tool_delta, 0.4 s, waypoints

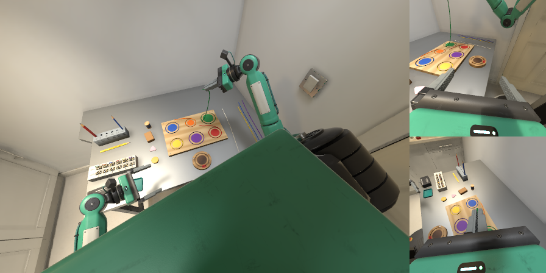R 13 421 555, -80 59 11, 2 -15 99, 2. L -225 601 175, 78 32 53, 52 12 -84, 110. Base. Camera 1545, 0 84 55, 100 0 0

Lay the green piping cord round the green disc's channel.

R443516492504498500501 L500500500
